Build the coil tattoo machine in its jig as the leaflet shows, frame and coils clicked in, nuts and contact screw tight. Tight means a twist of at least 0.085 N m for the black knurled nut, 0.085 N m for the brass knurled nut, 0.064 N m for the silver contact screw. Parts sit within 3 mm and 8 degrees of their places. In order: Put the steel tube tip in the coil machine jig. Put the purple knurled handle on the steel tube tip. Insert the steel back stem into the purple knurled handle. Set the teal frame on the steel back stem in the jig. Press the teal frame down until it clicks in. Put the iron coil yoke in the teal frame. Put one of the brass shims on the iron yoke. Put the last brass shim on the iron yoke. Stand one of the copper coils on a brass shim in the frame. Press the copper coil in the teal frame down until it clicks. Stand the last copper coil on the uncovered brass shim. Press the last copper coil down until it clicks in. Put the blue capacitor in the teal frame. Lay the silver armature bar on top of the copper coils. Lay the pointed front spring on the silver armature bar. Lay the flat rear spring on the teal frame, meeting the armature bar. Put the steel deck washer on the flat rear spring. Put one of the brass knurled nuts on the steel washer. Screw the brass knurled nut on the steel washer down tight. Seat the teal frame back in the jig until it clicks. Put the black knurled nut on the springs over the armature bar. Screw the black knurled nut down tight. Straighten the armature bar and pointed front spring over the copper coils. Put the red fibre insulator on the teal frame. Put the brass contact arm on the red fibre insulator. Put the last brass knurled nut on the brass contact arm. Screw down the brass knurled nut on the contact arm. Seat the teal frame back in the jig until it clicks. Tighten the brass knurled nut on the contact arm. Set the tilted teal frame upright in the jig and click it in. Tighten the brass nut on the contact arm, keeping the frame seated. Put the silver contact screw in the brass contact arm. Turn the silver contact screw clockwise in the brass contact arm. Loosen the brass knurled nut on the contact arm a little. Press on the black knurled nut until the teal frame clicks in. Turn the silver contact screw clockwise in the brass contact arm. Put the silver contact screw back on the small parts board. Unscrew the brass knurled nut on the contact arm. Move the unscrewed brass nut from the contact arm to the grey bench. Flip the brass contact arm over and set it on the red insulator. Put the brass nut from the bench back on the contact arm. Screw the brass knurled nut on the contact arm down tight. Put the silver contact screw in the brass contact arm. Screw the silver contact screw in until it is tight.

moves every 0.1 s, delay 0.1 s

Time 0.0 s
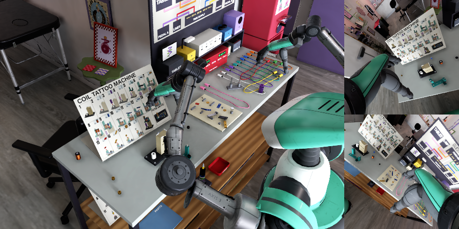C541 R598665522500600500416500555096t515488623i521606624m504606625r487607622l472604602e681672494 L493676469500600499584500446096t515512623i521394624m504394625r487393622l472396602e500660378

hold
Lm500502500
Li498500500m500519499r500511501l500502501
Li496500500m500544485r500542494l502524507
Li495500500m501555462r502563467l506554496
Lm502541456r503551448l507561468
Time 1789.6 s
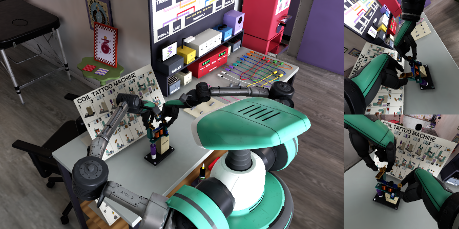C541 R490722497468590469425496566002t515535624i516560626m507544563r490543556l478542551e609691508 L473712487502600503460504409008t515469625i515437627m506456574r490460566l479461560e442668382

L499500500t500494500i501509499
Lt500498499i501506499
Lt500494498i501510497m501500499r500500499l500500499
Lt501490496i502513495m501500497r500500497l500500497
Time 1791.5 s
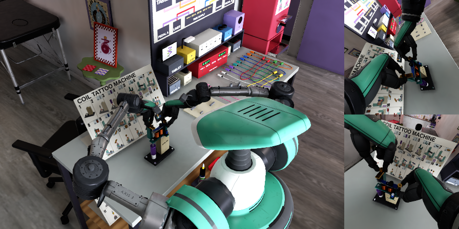C541 R490722497468590469425496566002t516535624i516560626m507544563r490543556l478542551e609691508 L474712487502600503460504409003t515468625i516444627m507455563r490458556l478458551e442668383

Lt501496499i501504499
L499499499t500501500i500501500r500501500
Lt500502500i500501500
Lt500503500i499500500
Lt500503500i500499500
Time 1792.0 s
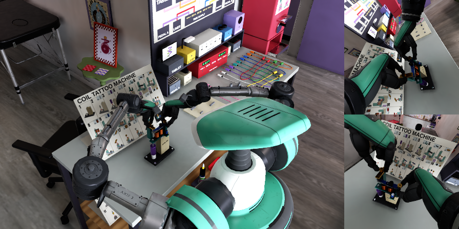C541 R490722497468590469425496566002t516535624i516560626m507544563r490543556l478542551e609691508 L474712487502600503460504409005t515468624i516442627m507455563r490458556l478458551e442668383

Lt500504500i500498500
Lt500507500i499489498m500501505r500501502l500501504
Lt500505500i499485498m500502507r500501506l500501503
Lt500501500i499490497m500501505r500501505l501502506
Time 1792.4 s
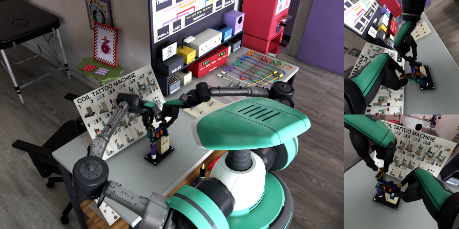C541 R490722497468590469425496566002t516535624i516560626m507544563r490543556l478542551e609691508 L474712487502600503460504409011t515473624i515439628m507456564r490459557l478459552e442668383

Lt500497500i500499499l500501503
Li500504500m500500502r500500502l500500503
Li500504500r500500502l500500502
Lr500500502
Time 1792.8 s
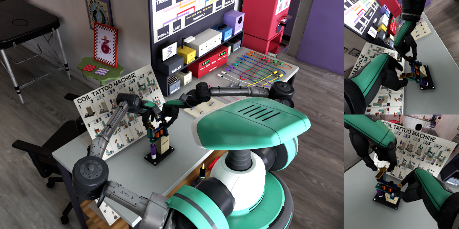C541 R490722497468590469425496566002t516535624i516560626m507544563r490543556l478542551e609691508 L474712487502600503460504409014t515473624i515432625m507457569r490460562l478460557e442668383

Lm499500502r500500502
Li500501500m499500502r500500502l500500501
Lt500496500i500503500m500499503r500500502
L499500499t500495500i500504500
Lt500495500i500504500m500499502
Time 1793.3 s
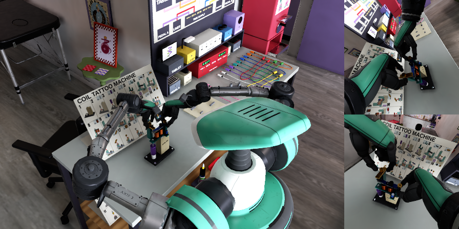C541 R490722497468590469425496566002t516535624i516560626m507544563r490543556l478542551e609691508 L473712487502600503460504409009t515470624i515435625m507457573r490460566l478460559e442668383

L499500499t500495500i501504500
Lt500496500i501504500
Lt500496500i501504500
Lt500501500i500504500
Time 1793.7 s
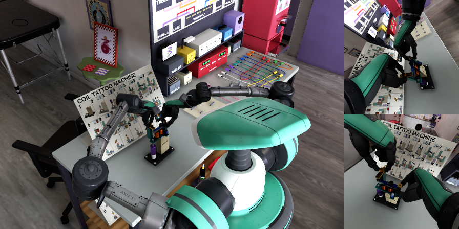C541 R490722497468590469425496566002t516535624i516560626m507544563r490543556l478542551e609691508 L473712487502600503460504409003t515466625i516439626m506456574r490460566l478460559e442668382

Lt500497499i500502499
Lt501492498i501506498m500500498r500500498l501500499
Lt501490497i501507497m500500497r500500497l501500497
Lt501490497i501507498m500500497
Li501508498m500500497r500500497
Lm500500497r500500497l500500498
Lm500500497l501499498
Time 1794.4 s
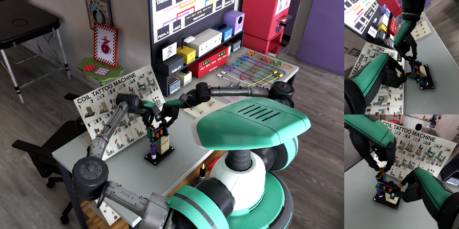C541 R490722497468590469425496566002t515535624i516560626m507544563r490543556l478542551e609691508 L473712487502600503460504409002t515465624i516440625m506456571r490460563l479460556e442668382

Lm500500497r500500497l501499498
Lm500500497l500499498
Lm500500497r500499497l500500498
hold
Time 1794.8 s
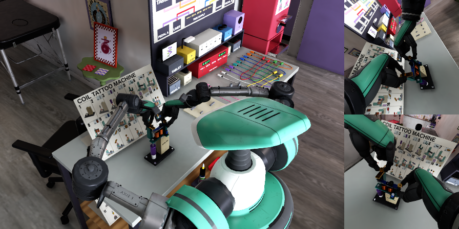C541 R490722497468590469425496566002t515535624i516560626m507544563r490543556l478542551e609691508 L473712487502600503460504409002t515465624i516441625m506456566r490460558l479459553e442668382

Lm500500497l500499498
Lt501490497i501509497r499499499
Lt503478491i503520491m500500499r499498500l500499500
Lt505464482i506533481m500500501l500500501
Lt507458475i509539475m500499500r500499500
Lr500499499l500500499
Lt508458475
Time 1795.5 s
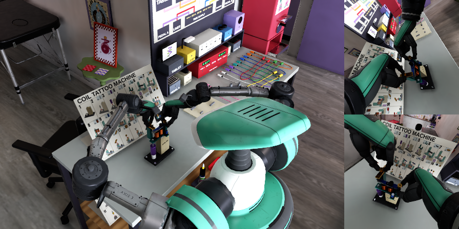C541 R490722497468590469425496566002t515535624i516560626m507544563r490543556l478542551e609691508 L473712487502600503460504409000t514464624i516442625m507456564r490458557l478458552e442668383

Lm500500499
Lt509459476r500500499
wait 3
L499499500500506500500
L499499500500511500500
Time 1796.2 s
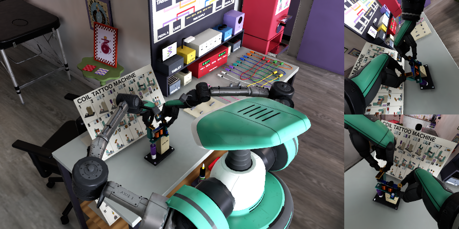C541 R490722497468590469425496566002t515535624i516560626m507544563r490543556l478542551e609691508 L473712487502600503459504409000t514463624i516442625m507455563r490457556l478458551e442668382

L499499500500509500500
hold
L500499500501501500500
hold
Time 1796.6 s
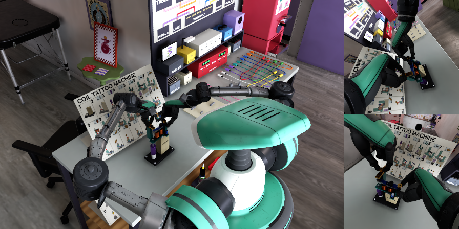C541 R490722497468590469425496566002t515535624i516560626m507544563r490543556l478542551e609691508 L473712487502600503450504413000t515463624i516442625m507455563r490457556l478458551e442671384

L500499500500500500500
L500500500500503500500
L500499500500509500500
L500499500500511500500
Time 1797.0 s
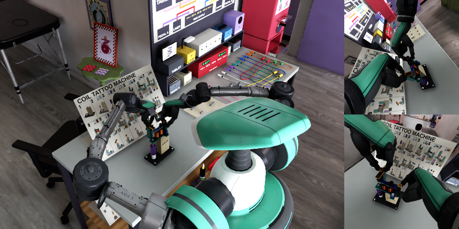C541 R490722497468590469425496566002t515535624i516560626m507544563r490543556l478542551e609691508 L473712487502600503448504415000t516463624i516442625m507455563r490457556l478458551e442671384

hold
hold
hold
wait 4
L501499500500506500500
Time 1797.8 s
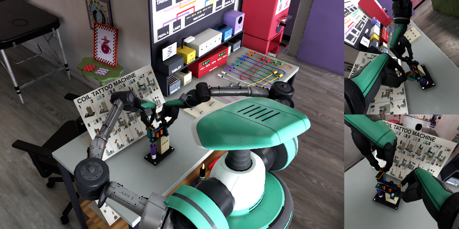C541 R490722497468590469425496566002t515535624i516560626m507544563r490543556l478542551e609691508 L473712487502600503441504419000t517463624i516442625m507455563r490457556l478458551e442673386

L501499500500511500500
L501499500500510500500
hold
Lt503459476
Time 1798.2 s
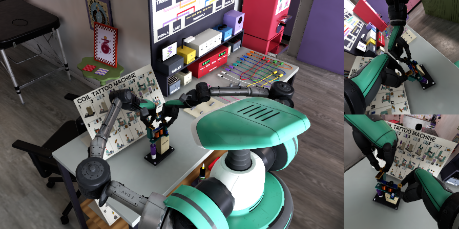C541 R490722497469590469425497566002t515535625i516560626m507544563r490543556l478542551e609691508 L473712487502600503432504427000t519463624i516442625m507455563r490457556l478458551e443675388

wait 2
Lt500477491i504522491
Lt501500500i500501500
Lt500501500i500499500
Lt500501500i500499500
Lt500501499i500498499
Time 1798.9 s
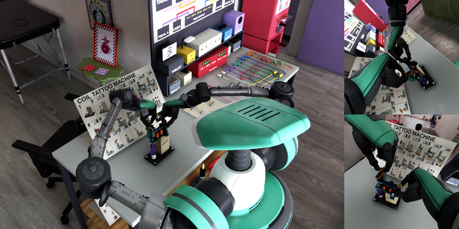C541 R490722497468590469425496566002t515535625i516560626m507544563r490543556l478542551e609691508 L473712487503600503432504427004t519466625i516440625m507455563r490457556l478458551e443675388

Lt500501499i500498499
Lt499506499i499493500m500502503r500501504l500501503
Lt497507500i499494501m500502505
Lt497504501i499497501m500501508r500503504l501502506
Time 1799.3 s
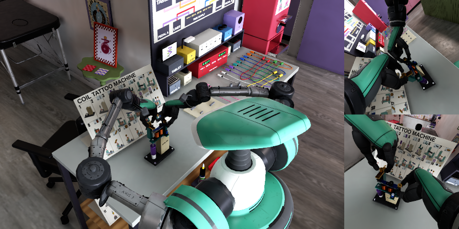C541 R490722497468590469425496566002t515535625i516560626m507544563r490543556l478542551e609691508 L473712487503600503432504427011t517471624i515434625m507457566r490458559l478459553e443675388

Lr500501505l500501503
Lt499499500i500501500m500500504r500501505l500500503
Lm500500502r500500504l500500502
Lm500500502
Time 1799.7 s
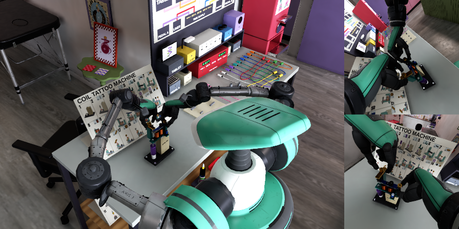C541 R490722497468590469425496566002t515535625i516560626m507544563r490543556l478542551e609691508 L473712487503600503432504427012t515472624i515434625m507457572r490460564l478460557e443675388

Lr500500501l501500501
Lm499499502r500500501l501500501
hold
hold
Ll500501501
L499500499
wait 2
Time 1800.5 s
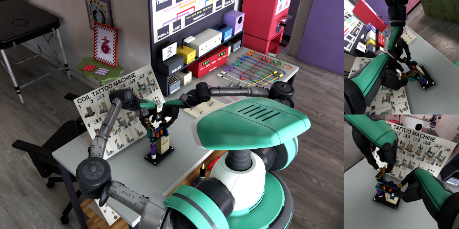C541 R490722497468590469425496566002t515535625i516560626m507544563r490543556l478542551e609691508 L473712487503600503432504427012t515472624i515434625m506456574r490460566l478461560e443675388

L500500500
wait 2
L500500500500498500500
L500500500500497500500
L500499499500496500500e500493498
L499499499500496500500
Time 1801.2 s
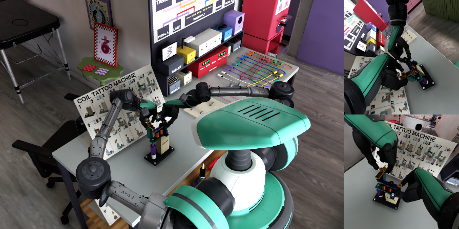C541 R490722497468590469425496566002t515535625i516560626m507544563r490543556l478542551e609691508 L473712487503600503434504425012t515472624i515434625m506456574r490460566l478461560e443675388

L499499499500496500500
L500500500500496500500
L500499500500496500500
L500500500500496500500
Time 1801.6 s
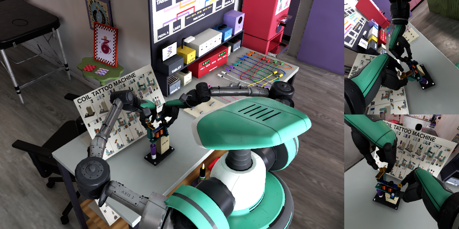C541 R490722497468590469425496566002t515535625i516560626m507544563r490543556l478542551e609691508 L473712487502600503438504422012t515472624i515434625m506456574r490460566l478461560e442673386

L500500499500496500500
L500500499500496500500
L500500500500496500500
L500500500500496500500
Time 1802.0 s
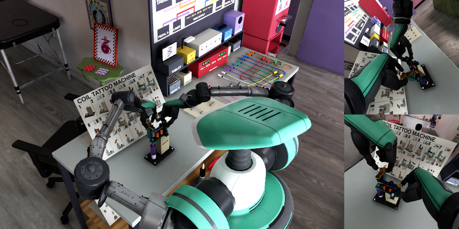C541 R490722497468590469425496566002t515535625i516560626m507544563r490543556l478542551e609691508 L473712487502600503443503418012t515472624i515434625m506456574r490460566l478461560e442672385

L500499500500496500500
Rt502518493i503483494 L500499499500496500500
L500499499500496500500
L500500499500496500500
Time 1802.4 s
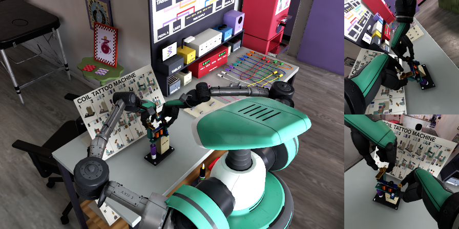C541 R490722497468590469425496566002t516535624i516560626m507544563r490543556l478542551e609691508 L473712487502600503447503415012t515472624i515434625m506456574r490460566l478461560e442671385

L500500500500496500500
L500500500500496500500
L500499500500496500500
L500499499500496500500
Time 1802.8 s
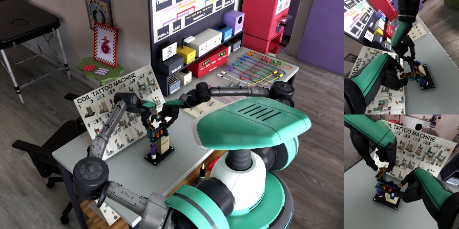C541 R490722497468590469425496566002t516535624i517560626m507545563r490543556l478542551e609691508 L473712487502600503452503412012t515472624i515434625m506456574r490460566l478461560e442670384

L500499499500496500500
L500500499500496500500
L500500500500496500500
L500500500500496500500
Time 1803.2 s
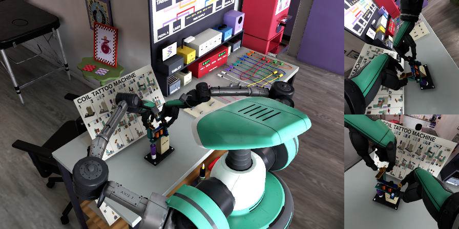C541 R490722497468590469425496566002t516535624i517560626m507545563r490543556l478542551e609691508 L473712487502600503457503410012t515472624i515434625m506456574r490460566l478461560e442669383

L500500500500497500500
L499500499500497500500
hold
hold
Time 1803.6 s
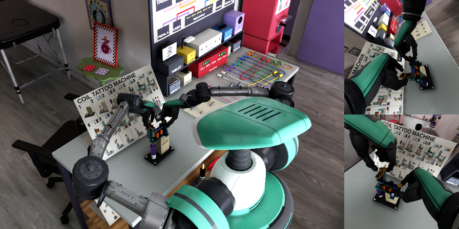C541 R490722497468590469425496566002t516535624i517560626m507544563r490543556l478542551e609691508 L473712487502600503462503408012t515472624i515434625m506456574r490460566l478461560e442668383

hold
L500499500
hold
hold
L500499499
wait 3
Lt499496500i500505500
hold
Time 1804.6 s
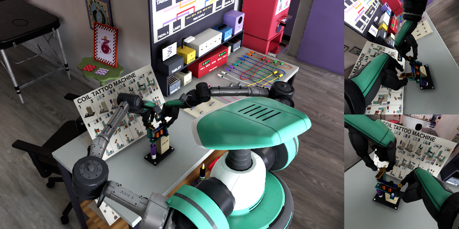C541 R490722497468590469425496566002t516535624i517560626m507544563r490543556l478542551e609691508 L473712487502600503462503407012t515472624i515434625m506456574r490460566l478461560e442668383

Lt500496500i500505500
Lt500496500i500505500
Li501505500
Lt500496500i501506500
